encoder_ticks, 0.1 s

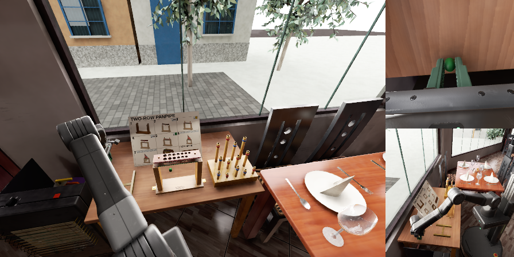R joints -11 75 40 0 65 -59, 769 72 24, 0 0 -100, -94 35 0, 18. Torso joints 428. Base. Camera -91 -44 766, 70 -41 -59, -51 -86 0
1923,2903,2502,2049,2787,1382,18,428,0,0,2048

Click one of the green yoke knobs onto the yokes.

1928,2849,2556,2049,2788,1376,0,429,0,0,2048
